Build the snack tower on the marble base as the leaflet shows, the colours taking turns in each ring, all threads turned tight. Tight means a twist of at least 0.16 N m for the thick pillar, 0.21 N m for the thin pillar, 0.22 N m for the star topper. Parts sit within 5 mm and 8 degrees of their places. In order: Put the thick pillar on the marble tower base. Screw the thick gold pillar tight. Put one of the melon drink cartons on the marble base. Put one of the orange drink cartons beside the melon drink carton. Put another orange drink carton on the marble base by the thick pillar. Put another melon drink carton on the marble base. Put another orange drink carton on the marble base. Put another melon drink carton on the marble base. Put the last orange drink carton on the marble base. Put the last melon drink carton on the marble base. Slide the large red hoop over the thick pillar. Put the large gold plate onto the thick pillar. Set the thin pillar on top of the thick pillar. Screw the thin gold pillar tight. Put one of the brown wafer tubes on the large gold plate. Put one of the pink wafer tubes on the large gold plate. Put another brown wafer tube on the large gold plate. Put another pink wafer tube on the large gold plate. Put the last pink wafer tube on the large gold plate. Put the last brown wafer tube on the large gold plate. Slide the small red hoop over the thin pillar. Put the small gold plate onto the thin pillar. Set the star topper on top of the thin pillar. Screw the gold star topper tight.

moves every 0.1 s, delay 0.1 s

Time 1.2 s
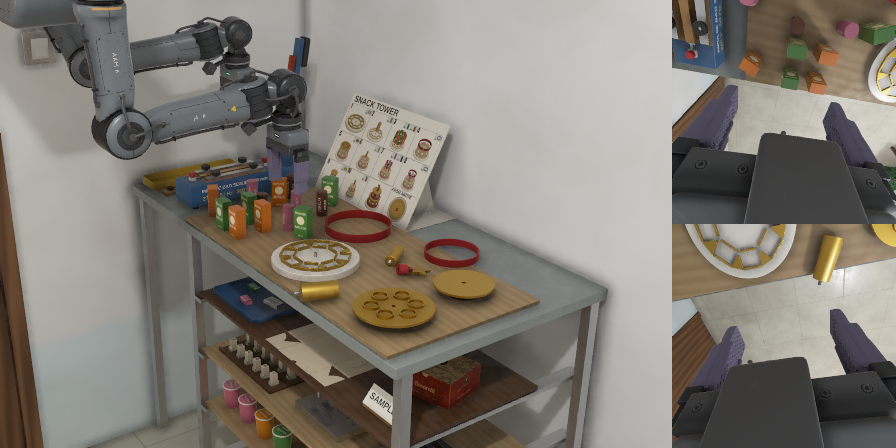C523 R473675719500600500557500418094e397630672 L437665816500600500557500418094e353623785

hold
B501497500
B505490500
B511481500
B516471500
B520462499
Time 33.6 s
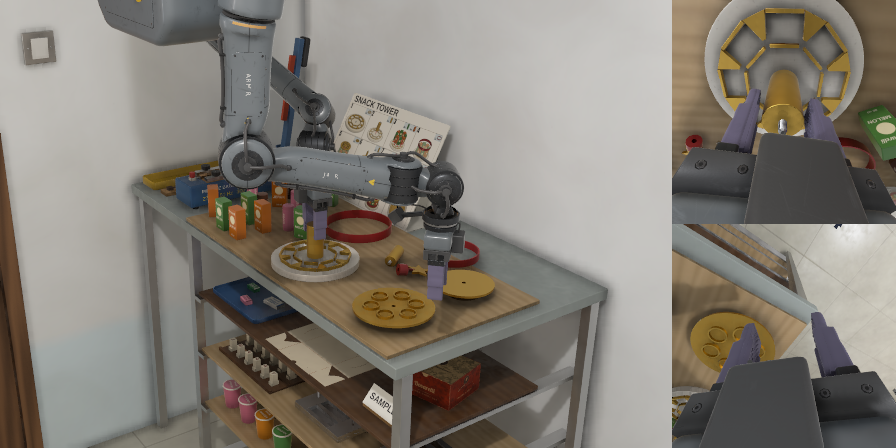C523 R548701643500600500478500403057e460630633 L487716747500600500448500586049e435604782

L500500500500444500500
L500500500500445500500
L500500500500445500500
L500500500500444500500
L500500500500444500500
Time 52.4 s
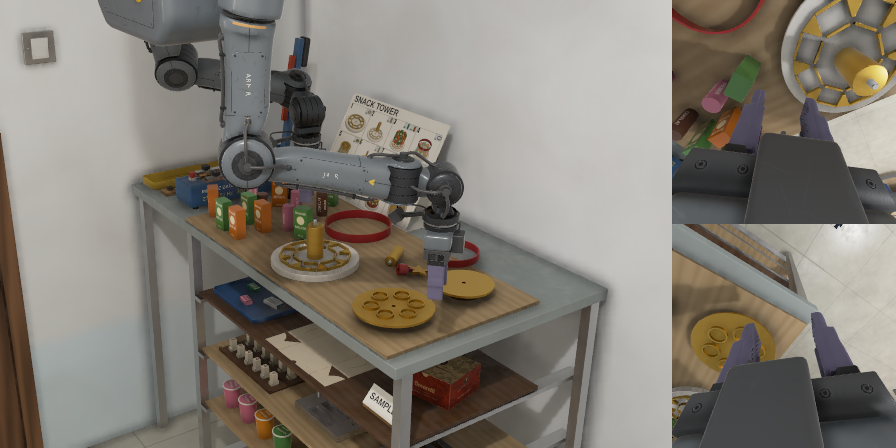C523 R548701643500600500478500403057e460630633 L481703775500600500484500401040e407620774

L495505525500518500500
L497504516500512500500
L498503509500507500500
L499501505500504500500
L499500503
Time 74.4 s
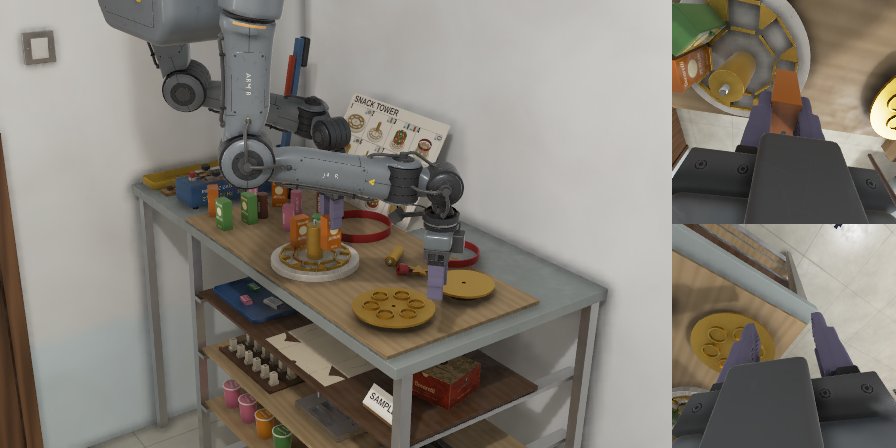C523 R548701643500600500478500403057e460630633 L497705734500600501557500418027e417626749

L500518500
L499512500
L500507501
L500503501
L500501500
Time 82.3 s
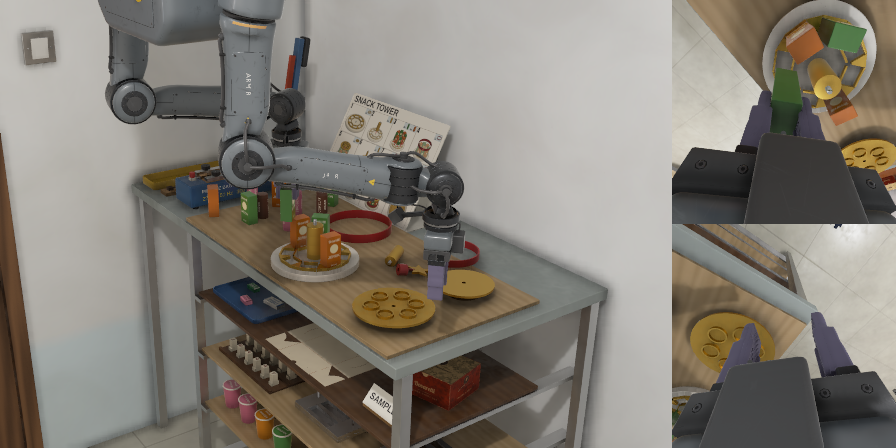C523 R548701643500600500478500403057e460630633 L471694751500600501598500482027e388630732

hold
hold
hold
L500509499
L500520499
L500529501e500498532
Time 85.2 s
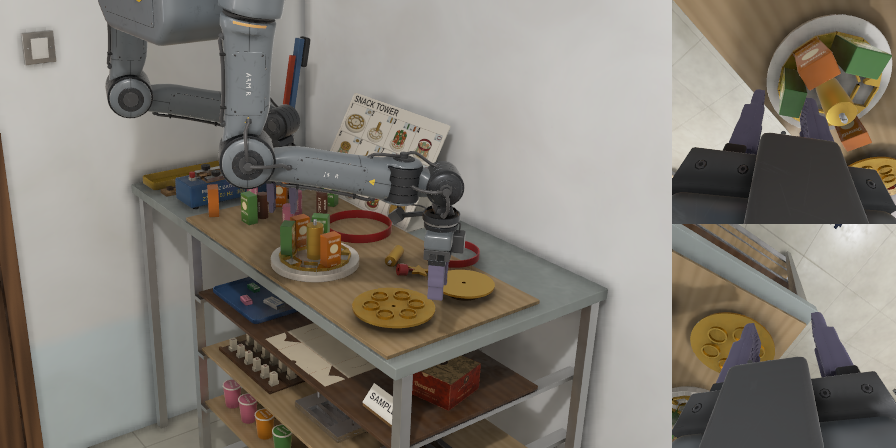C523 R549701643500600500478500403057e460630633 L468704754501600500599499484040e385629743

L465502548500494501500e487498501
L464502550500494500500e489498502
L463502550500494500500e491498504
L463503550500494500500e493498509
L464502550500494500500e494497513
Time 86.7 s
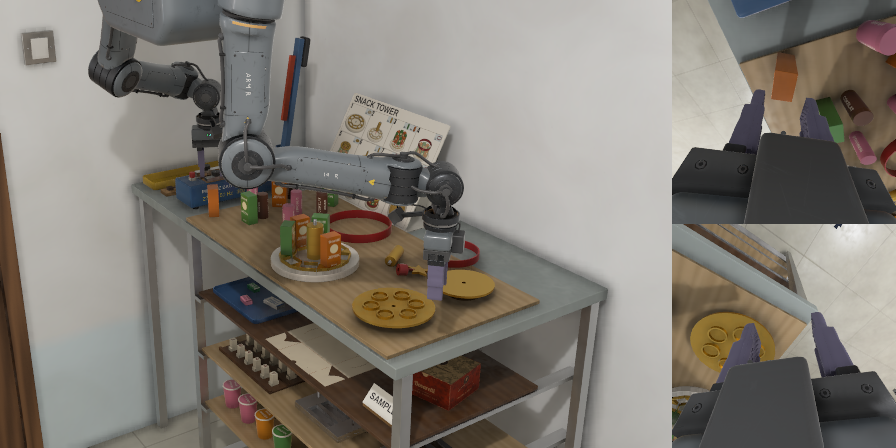C523 R548701643500600500478500403057e460630633 L417706825501600499599500514040e374622762

L499500501
hold
hold
L501509499501499501500
L501519499
L500526499
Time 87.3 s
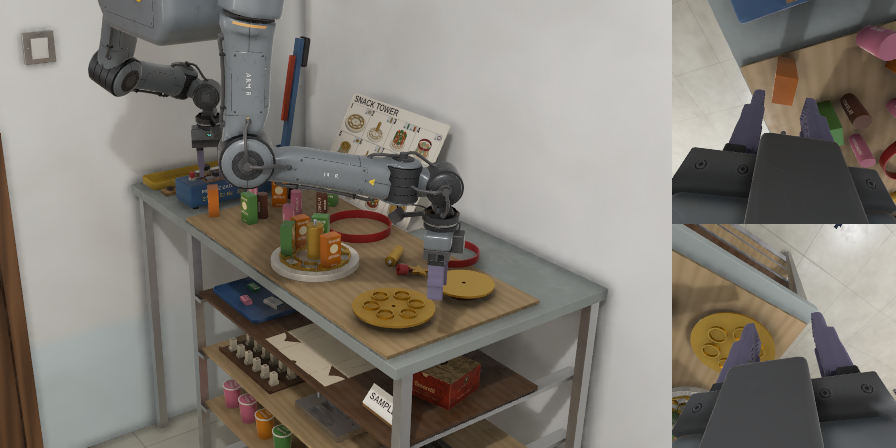C523 R548701643500600500478500403057e460630633 L417708825500600500599500515040e374622763

L501528501
L500523500
L500514500500499500497
L500508500
L501504500
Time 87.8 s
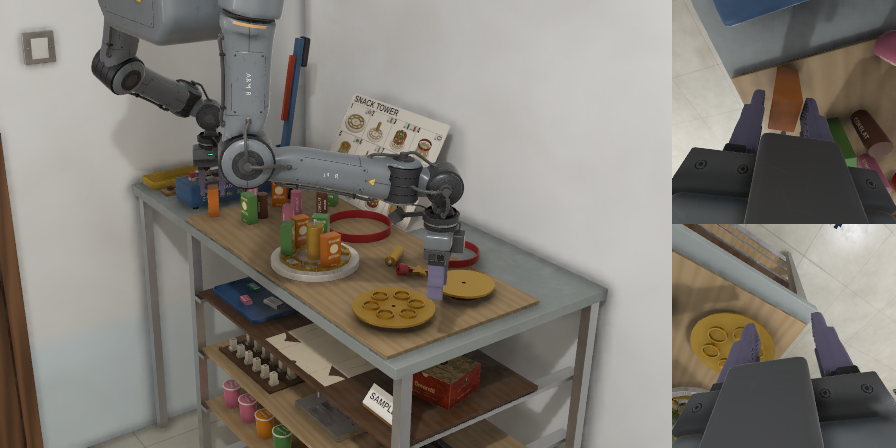C523 R548701643500600500478500403057e460630633 L417720825499600500599501516040e375621765

L500502500500500500497
hold
hold
L500499499500500500497
hold
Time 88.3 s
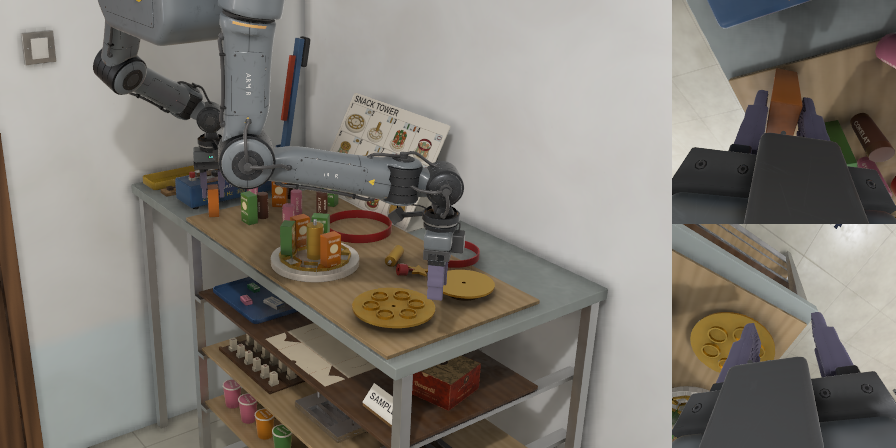C523 R548701643500600500478500403057e460630633 L417721825500600500599500516034e376621766

L500500500500500500497
hold
L500500500500500500497
hold
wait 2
L500491500
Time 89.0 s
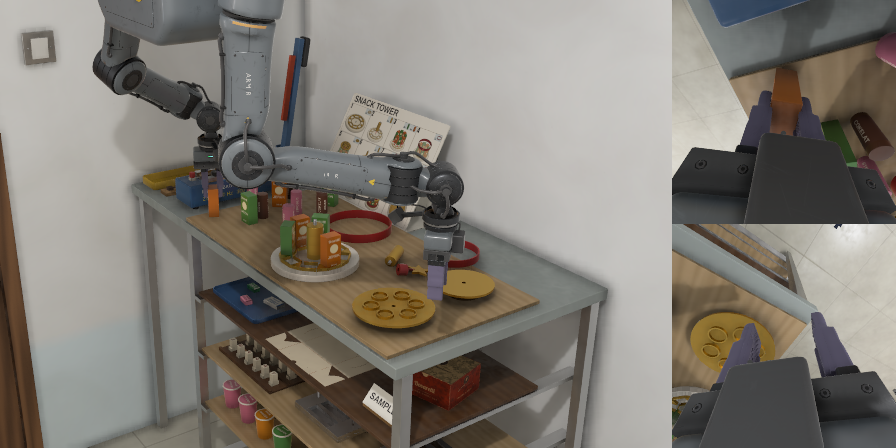C523 R548701643500600500478500403057e460630633 L417721825500600500599500516027e376621765

L501478499
L505461497
L511450492500499500500
L522453483500497500500
L533463474500495500500e544517470
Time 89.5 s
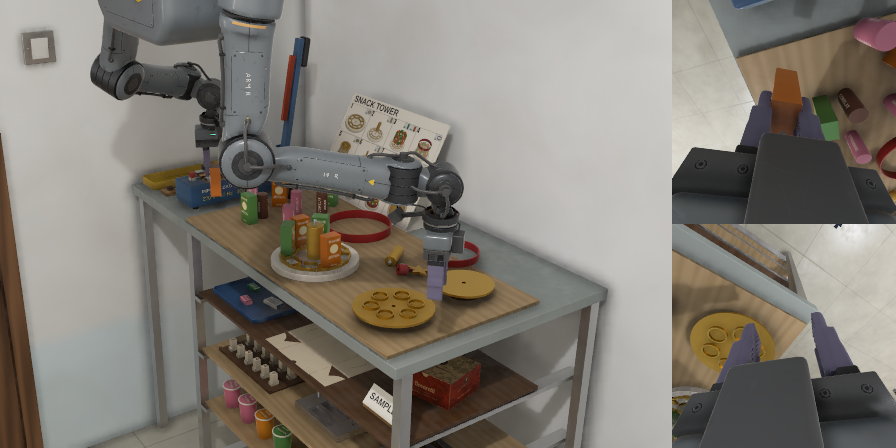C523 R548701643500600500478500403057e460630633 L419705823500600500599500516027e375623760

L542477466500493500500e556517457
L548487462500492500500e549512451
L549491459499492500500e531505459
L549490460499493500500e518502472
L549490461500493500500
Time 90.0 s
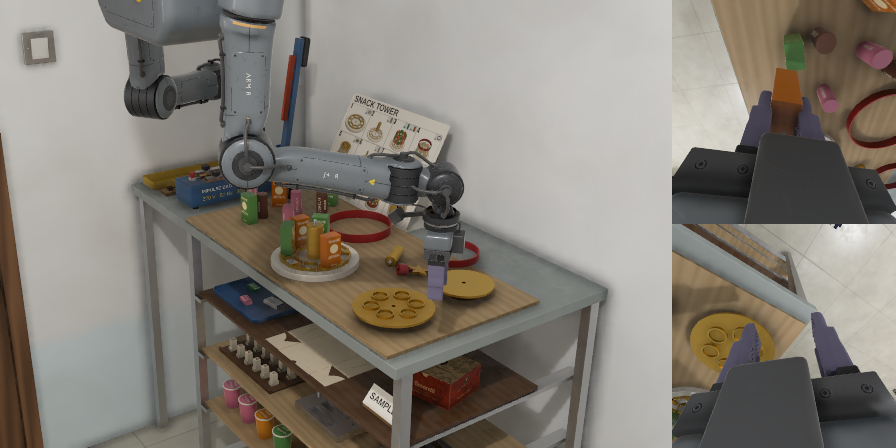C523 R548701643500600500478500403057e460630633 L444692802500600500595500530027e398630739

L549491461500493500500
L549492460500493500500
L549491461500492500500
L548491462500492500500
L548491461500493499500
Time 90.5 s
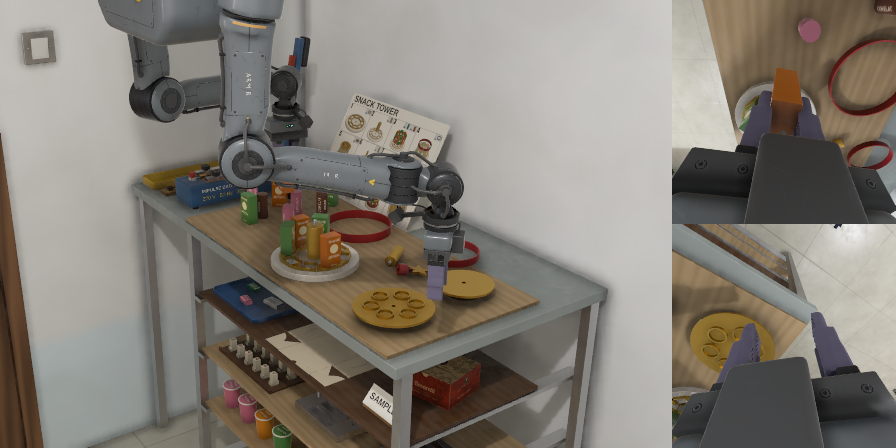C523 R548701643500600500478500403057e460630633 L472687781499600501590501544027e403630733

L548491461500493499500e522498504
L547492461499493500500
L544497466500494500500
L536506471500495499500
L522516482500497499500
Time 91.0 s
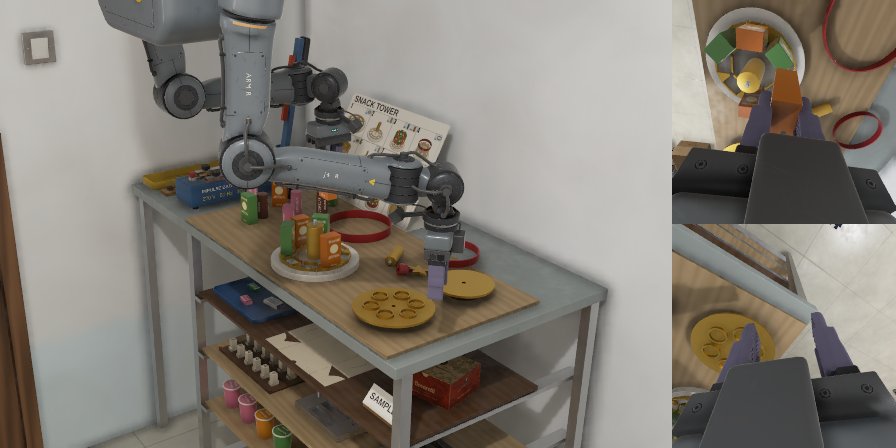C523 R549701643500600500478500403057e460630633 L497685760499600501584500555027e414628736

L510523492499498500500
L502522499
L500516501500500499500
L499509500
L499504500
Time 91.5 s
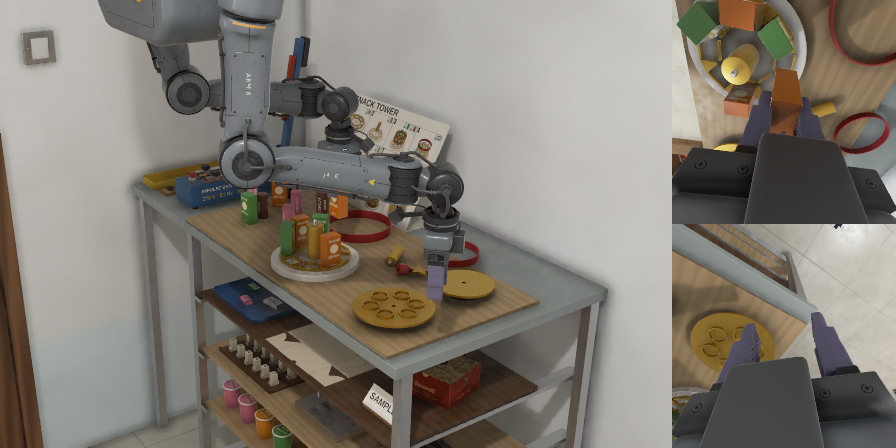C523 R548701643500600500478500403057e460630633 L501694757499600501582500557027e417627743

L500502500
hold
hold
hold
L499509500
L499519500
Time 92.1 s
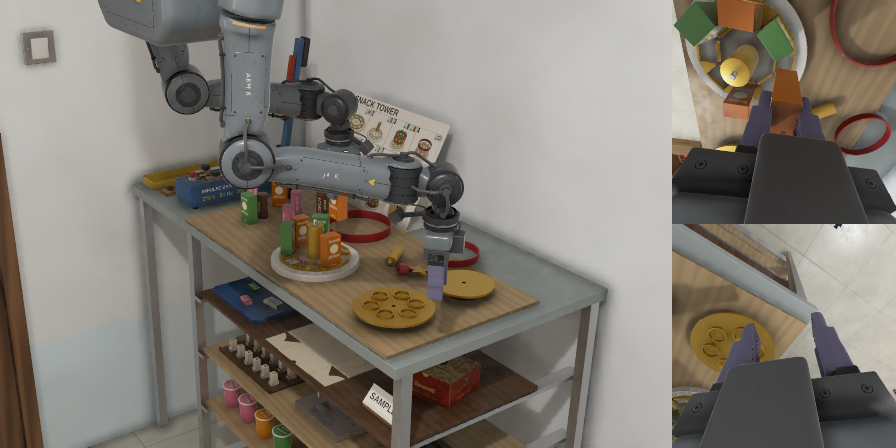C523 R548701643500600500478500403057e460630633 L501695757500600501582500557027e416627744

L500528501
L501533501
L500530500
L499524500
L499517500
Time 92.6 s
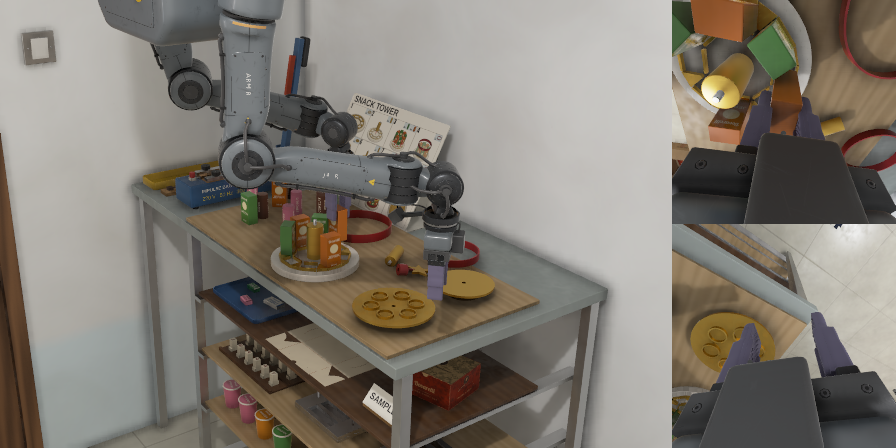C523 R548701643500600500478500403057e460630633 L501710757499600501582500557027e418626750

L500512500
L500507500
L499504500
hold
hold
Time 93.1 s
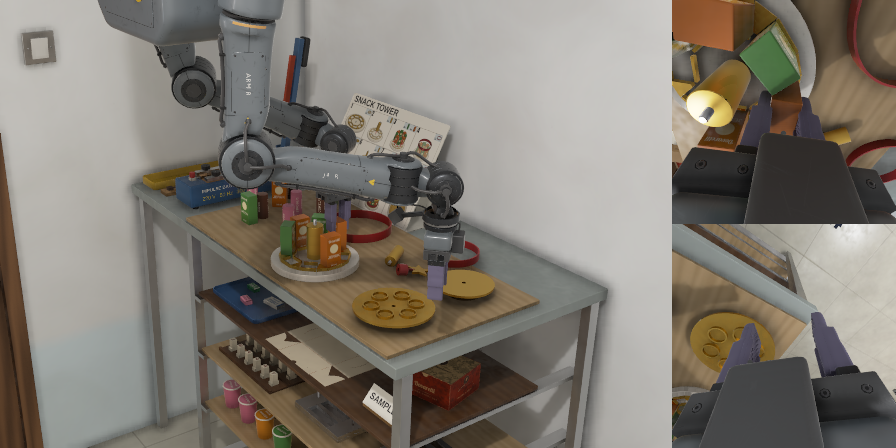C523 R548701643500600500478500403057e460630633 L501717757500600500582500557027e420625751

hold
L500500500500500500508
hold
hold
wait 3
L500496500
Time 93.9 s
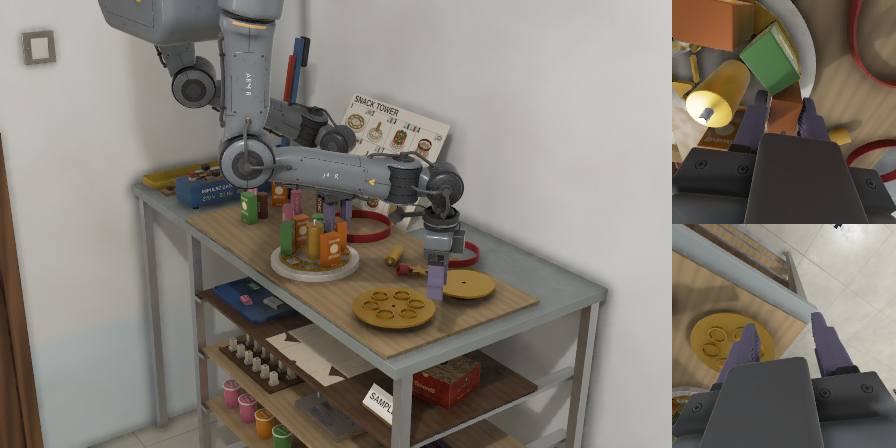C523 R548701643500600500478500403057e460630633 L501717757500600500582500557035e420625751

L500490500
L500481500
L500472500
L501470500
L500475500
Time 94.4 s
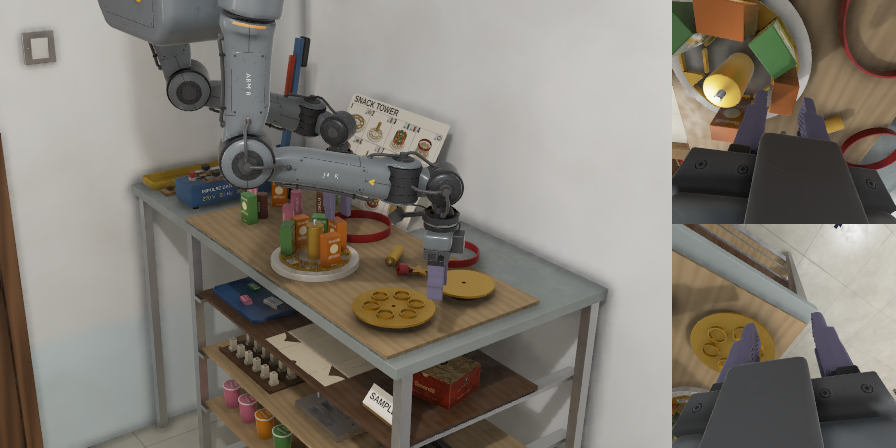C523 R548701643500600500478500403057e460630633 L501707757500600501582500557035e417626749

L500482500
L500488500
L500493500
hold
hold
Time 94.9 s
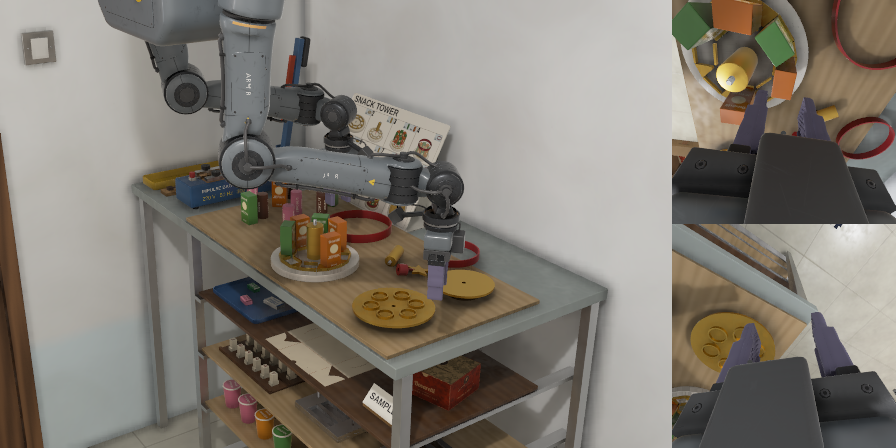C523 R548701643500600500478500403057e460630633 L501699757500600501582500557035e416627745

hold
B503503500
B512509500
B525517499
B537524499
B544529499
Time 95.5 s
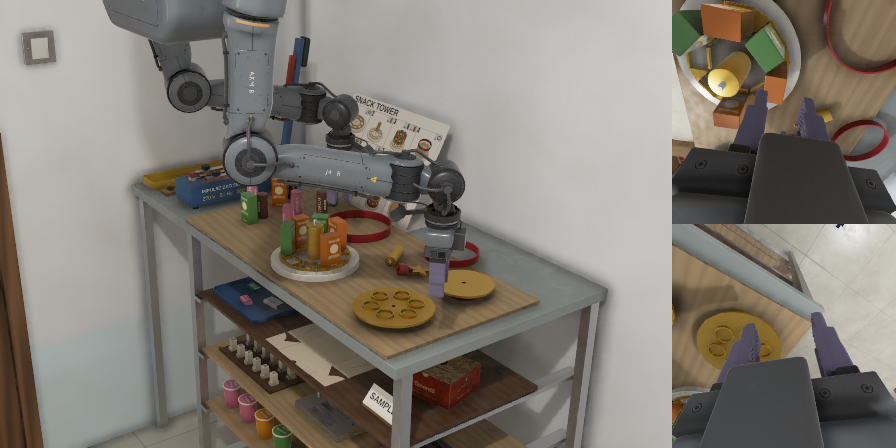C523 R550701649500600500478500403057e462630639 L503699762500600500582500557035e418627751

B545530499
B541527499
B533522499
B521514500
L499501498 B508506500
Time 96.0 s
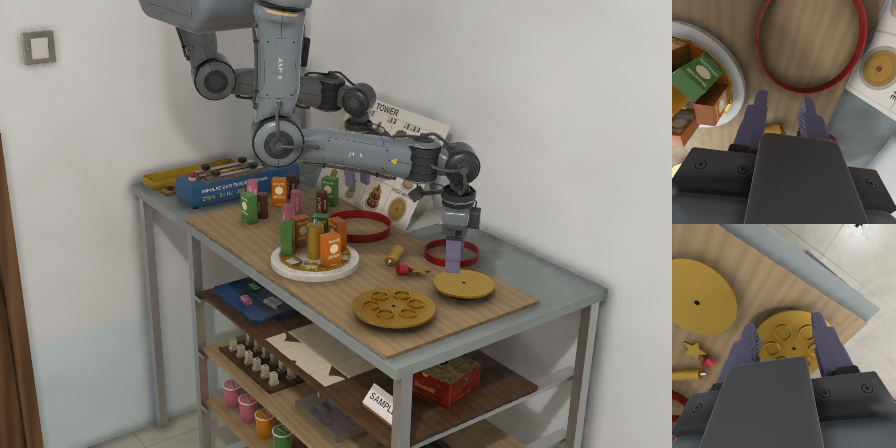C523 R561701674500600500477500403057e472630664 L514699788500600501582500557035e428627776

hold
hold
hold
hold
hold
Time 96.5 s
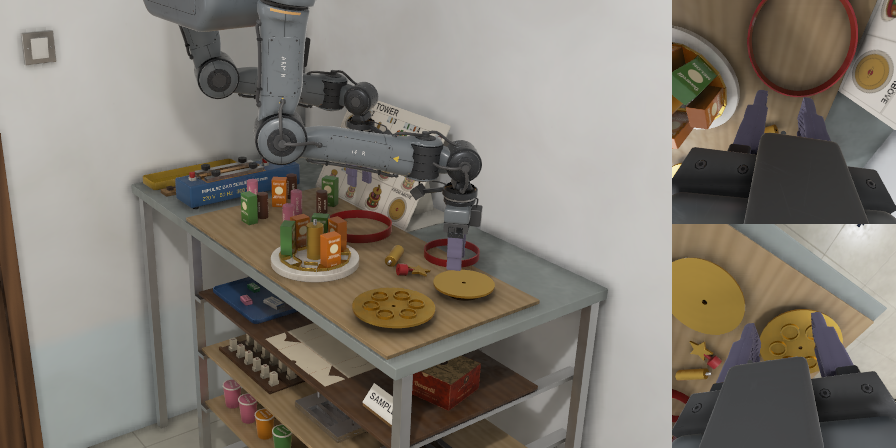C523 R561701676500600500477500403057e473630666 L514699790500600500582500557035e429627779

hold
L498501507500498500505
L494502517500496500500
L489504531500493500500
L485505542500490500500
L483506549500488500500
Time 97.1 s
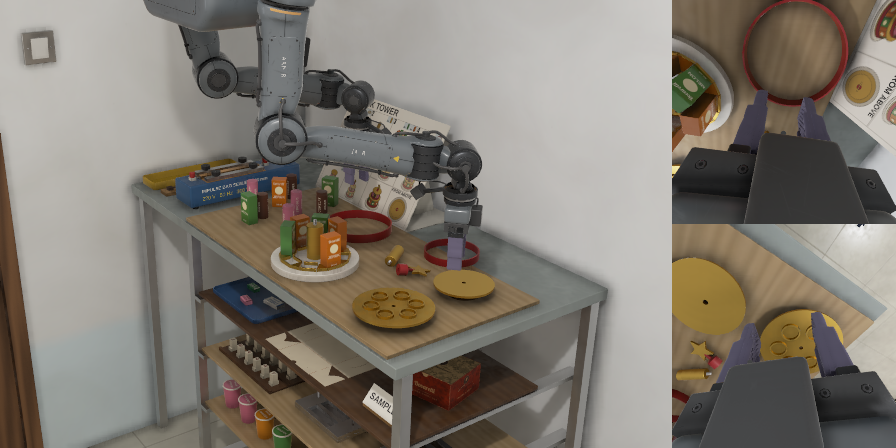C523 R562701676500600500477500403057e473630666 L512700798500600500579500562038e428627780

L483507551500487500500
L483507553500487500500e499496518
L483506553500487500500e500495521
L483505550500488500500e501495520
L484506545500489500500
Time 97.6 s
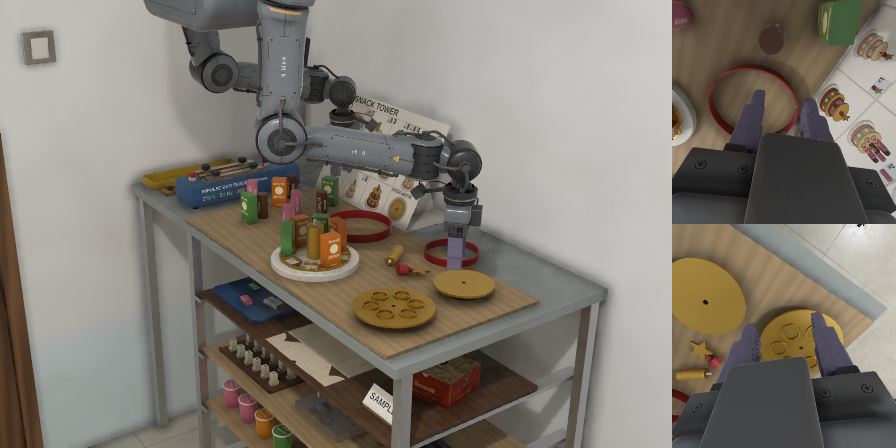C523 R562701676500600500477500403057e473630666 L503703823500600500563500577040e427626789

L488504536501491500500
L492503527501493499500
L494502518500496500500
L495501512500497500500
L498500507
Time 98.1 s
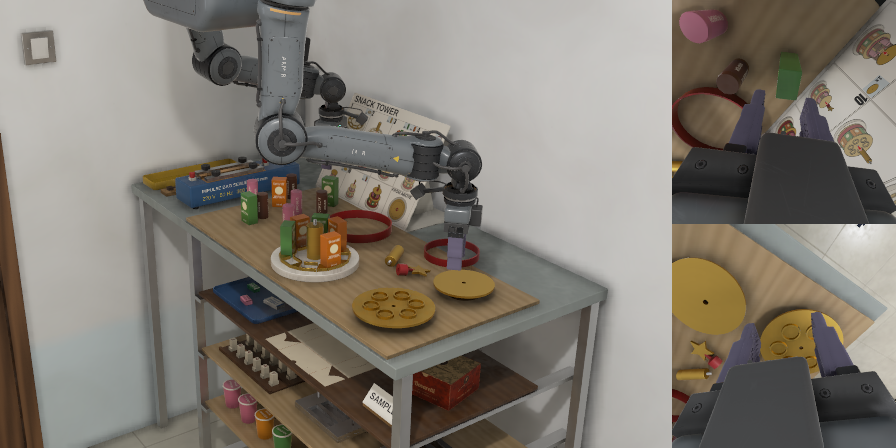C523 R561701676500600500477500403057e473630666 L496706844500600500548500587040e428623796

L499501502
L500501501
hold
hold
hold
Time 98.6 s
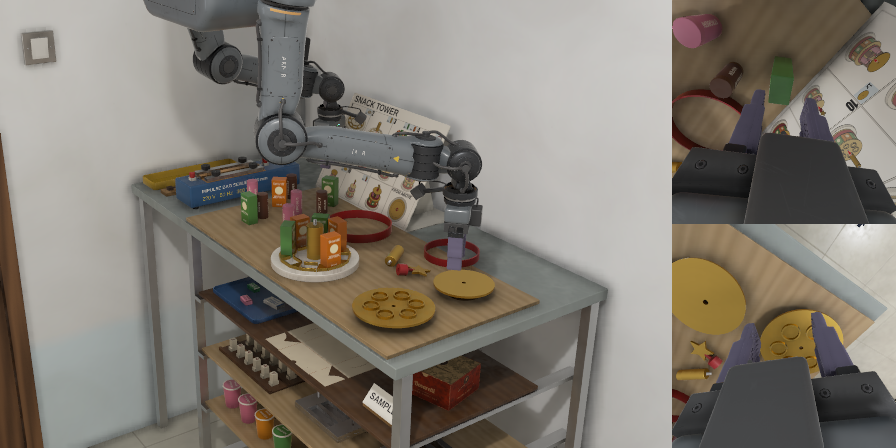C523 R562701676500600500477500403057e473630666 L495706847500600500547500588040e428623797

hold
L500508497500498500500
L500518495500497500500
L501526496
L501528499500499500500
L500522501
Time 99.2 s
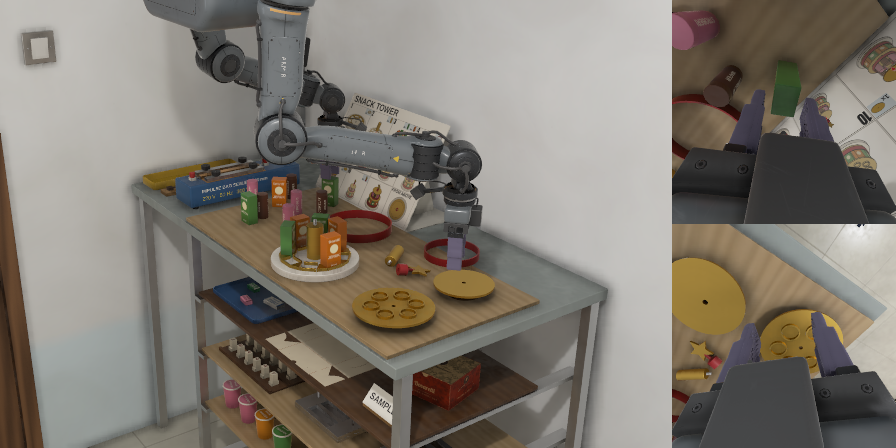C523 R561701676500600500477500403057e473630666 L496715845500600500545500589040e429622798

L499515500500500500497
L500508500
L500504500
hold
hold
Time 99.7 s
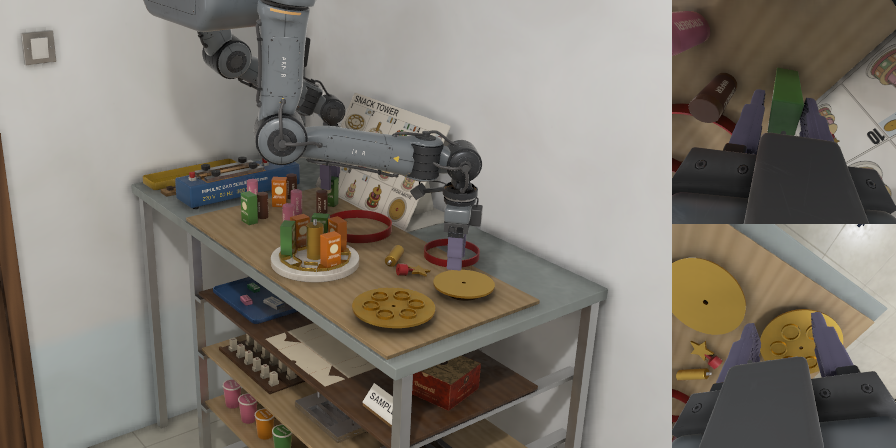C523 R562701676500600500477500403057e473630666 L495721845500600500544500590037e433620800

L501500500500500500497
L500500500
L500499500500500500497
hold
L500500500500500500497
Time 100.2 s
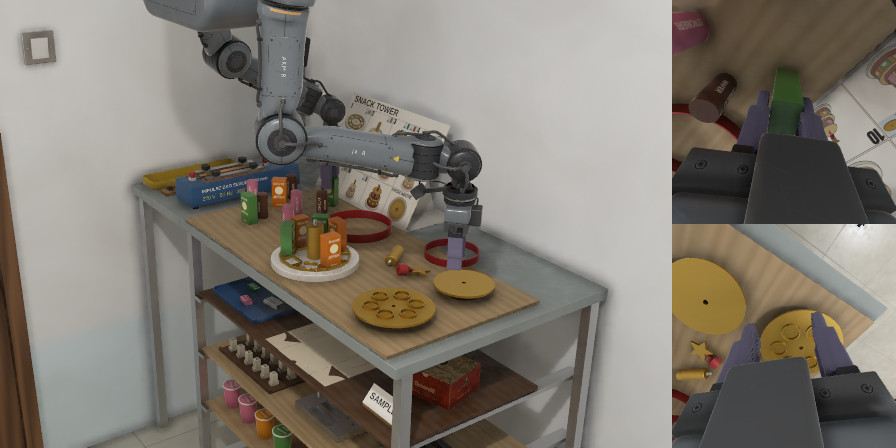C523 R562701676500600500477500403057e473630666 L495721845500600500544500590031e433620800

hold
L500500500500500500497
hold
hold
hold
L500492500
